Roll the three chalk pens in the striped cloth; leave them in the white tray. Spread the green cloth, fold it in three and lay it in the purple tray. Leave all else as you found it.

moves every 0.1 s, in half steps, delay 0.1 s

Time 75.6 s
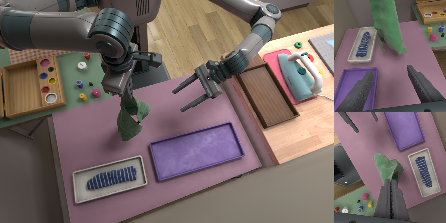C568 R479643320500600500474500403002e400598345 L523691338429564471462500592076e616662428

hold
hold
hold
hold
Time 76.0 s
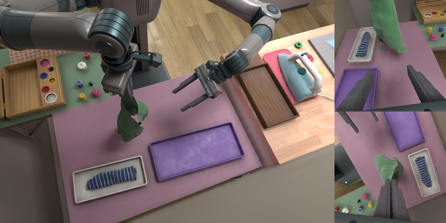C568 R479643320500600500474500403002e400598345 L523691338429564471462500592076e616662428

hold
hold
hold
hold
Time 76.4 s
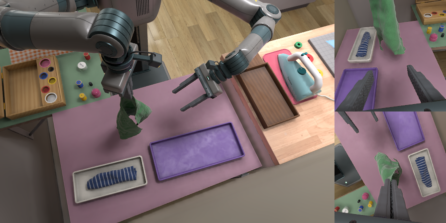C568 R479643320500600500474500403002e400598345 L523691338429564471462500592076e616662428

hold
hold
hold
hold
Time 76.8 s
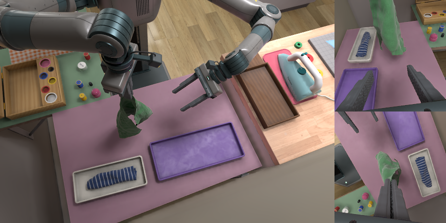C568 R479643320500600500474500403002e400598345 L523691338429564471462500592076e616662428

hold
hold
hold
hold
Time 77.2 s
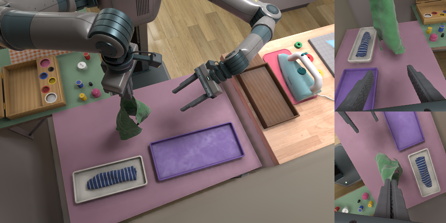C568 R479643320500600500474500403002e400598345 L523691338429564471462500592076e616662428

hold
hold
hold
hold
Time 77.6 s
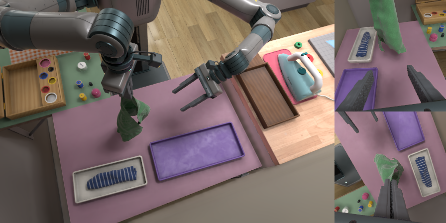C568 R479643320500600500474500403002e400598345 L523691338429564471462500592076e616662428

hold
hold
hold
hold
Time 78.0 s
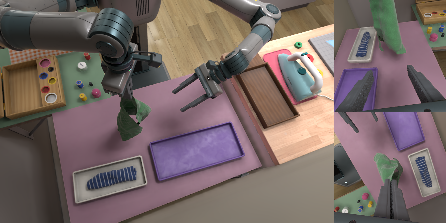C568 R479643320500600500474500403002e400598345 L523691338429564471462500592076e616662428

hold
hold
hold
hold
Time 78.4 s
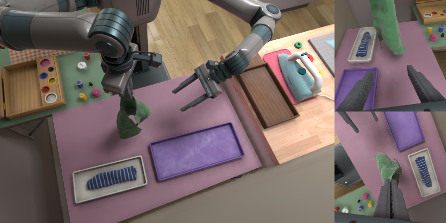C568 R479643320500600500474500403002e400598345 L523691338429564471462500592076e616662428

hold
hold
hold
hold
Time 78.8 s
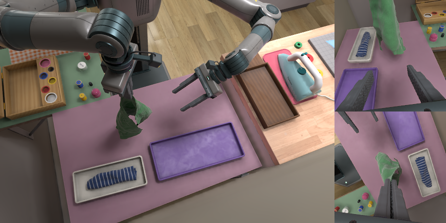C568 R479643320500600500474500403002e400598345 L523691338429564471462500592076e616662428

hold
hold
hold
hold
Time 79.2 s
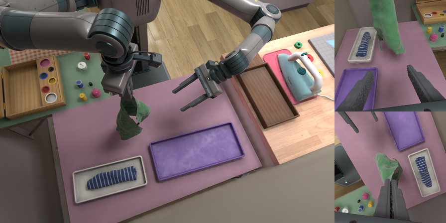C568 R479643320500600500474500403002e400598345 L523691338429564471462500592076e616662428

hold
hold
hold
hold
L486506495499498502470
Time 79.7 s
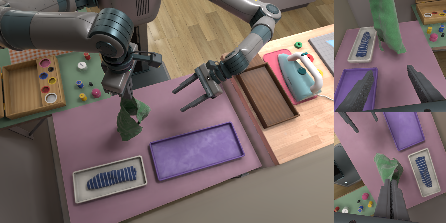C568 R479643320500600500474500403002e400598345 L523691338429564471462500592076e616662428

L472516484497498508500
L445534467495496514500
L424550451490492520500
L405562440488490523500
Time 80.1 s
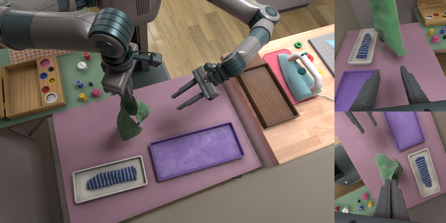C568 R479643320500600500474500403002e400598345 L519693336427562469461500592046e615665426

L399568435488490526500
L398566437489490524500
L402562440489492522500
L408554449492494514500
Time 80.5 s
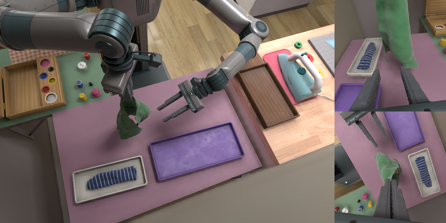C568 R479643320500600500474500403002e400598345 L504704325422549462457500590046e607677418

L416546455494496508500
L423540460
L429536465499498502500
L440530473
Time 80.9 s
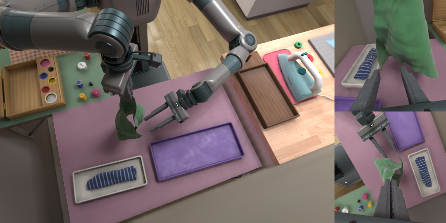C568 R479643320500600500474500403002e400598345 L490712316419543459455500589046e598686410

L453522480
L471510489
hold
hold
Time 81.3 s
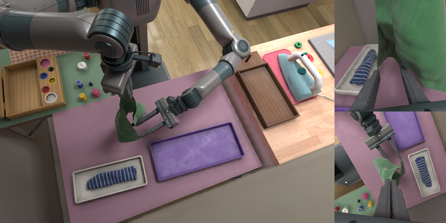C568 R478643320500600500474500403002e400598345 L481717312419542459454500589046e591688405

hold
R500498503500498500500 L500498503
L500498503500500500490
L499498502500500500490
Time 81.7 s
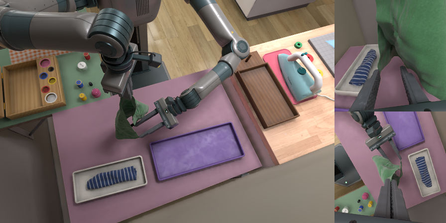C568 R479643320500600500475500403002e400598345 L481717312420542458454500589046e591688405

L499498502500500500490
L499498502500500500490
L500498503500500500490
L500498503500500500490
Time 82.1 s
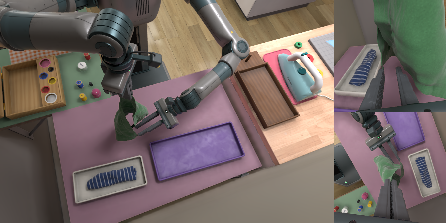C568 R479643320500600500475500403002e400598345 L481717312420542458454500589026e590688404

L500498503500500500490
L499498504500500500492
L499498504500500500493
L498498503500500500495
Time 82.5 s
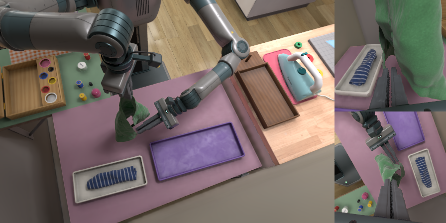C568 R479643320500600500475500403002e400598345 L481717312420542459454500589005e590688405

L499498502
hold
hold
hold
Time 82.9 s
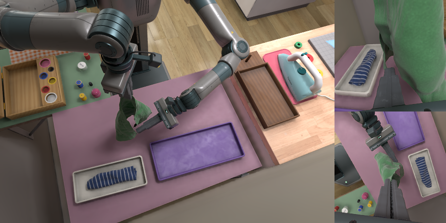C568 R479643320500600500475500403002e400598345 L481717312420542459454500589000e590688404

hold
hold
hold
hold
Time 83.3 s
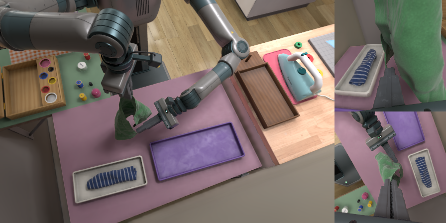C568 R479643320500600500475500403002e400598345 L481717312420542459454500589000e590688404

hold
L505496506498500499530
L514494511
L528490516
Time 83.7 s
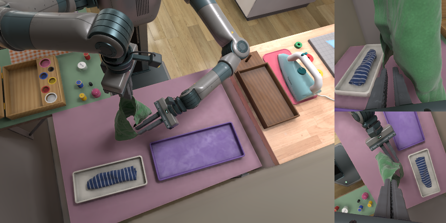C568 R479643320500600500475500403002e400598345 L481717312420543458454500589027e590688405

L539488521
L537488520
L531490518
L518492513
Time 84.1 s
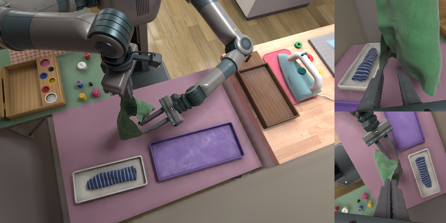C568 R479643320500600500475500403002e400598345 L487715315420543458454500589030e595688408

hold
hold
hold
hold
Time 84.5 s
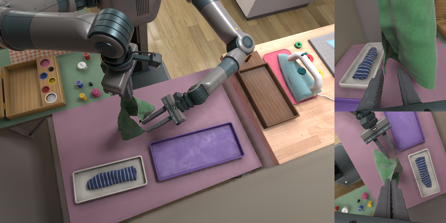C568 R479643320500600500475500403002e400598345 L488715316420543458454500589030e596687410

hold
hold
hold
hold
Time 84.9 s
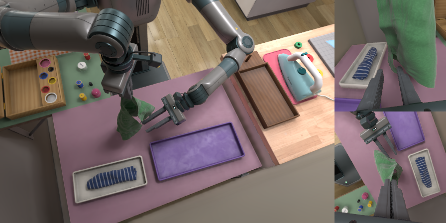C568 R479643320500600500475500403002e400598345 L488715316420543458454500589030e596687410

hold
hold
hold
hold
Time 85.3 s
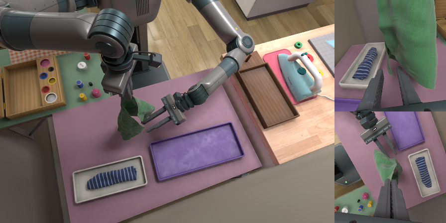C568 R479643320500600500475500403002e400598345 L488715316420543458454500589030e596687410

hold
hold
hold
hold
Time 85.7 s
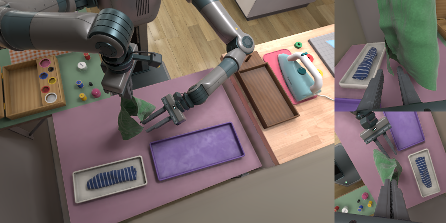C568 R479643320500600500475500403002e400598345 L488715316420543458454500589030e596687410

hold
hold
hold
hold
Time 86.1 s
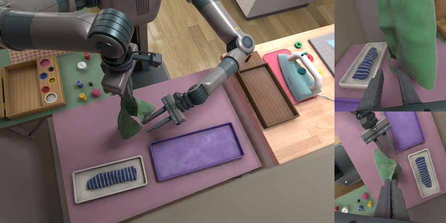C568 R479643320500600500475500403002e400598345 L488715316420543458454500589030e596687410

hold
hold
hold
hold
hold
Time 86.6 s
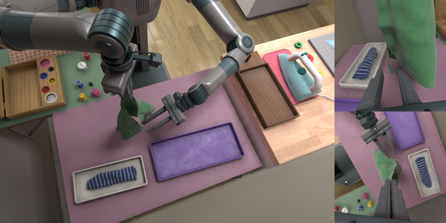C568 R479643320500600500475500403002e400598345 L488715316420543458454500589030e596687410

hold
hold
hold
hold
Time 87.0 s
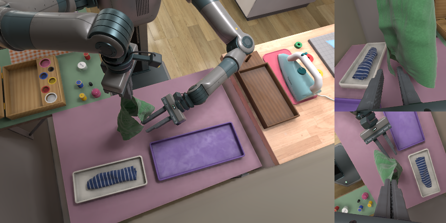C568 R479643320500600500475500403002e400598345 L488715316420543458454500589030e596687410

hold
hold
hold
L494500501
L488502499
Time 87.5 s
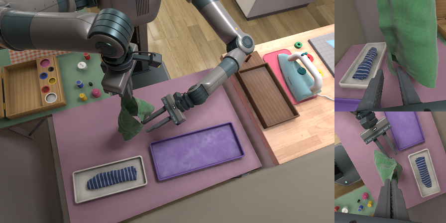C568 R479643320500600500475500403002e400598345 L488715316420543458454500589030e596687410

L481506496
L475510494
L475512494
L476510495
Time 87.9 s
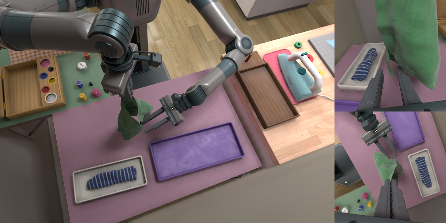C568 R479643320500600500475500403002e400598345 L486716315420543458454500589030e595688408

L484506498
hold
hold
hold
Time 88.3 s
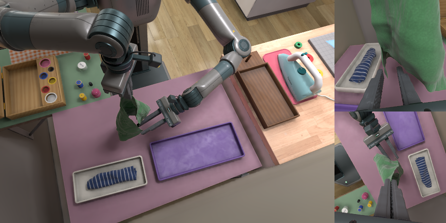C568 R479643320500600500475500403002e400598345 L483718314420543458454500589030e593689407

hold
hold
hold
hold
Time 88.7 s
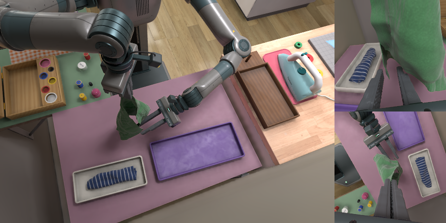C568 R479643320500600500475500403002e400598345 L483718314420543458454500589030e593689407

hold
hold
hold
hold
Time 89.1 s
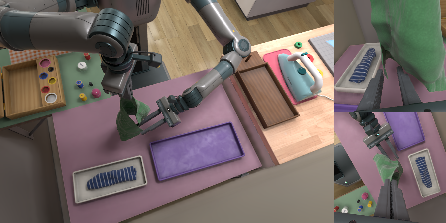C568 R479643320500600500475500403002e400598345 L483718314420543458454500589030e593689407

hold
hold
hold
hold
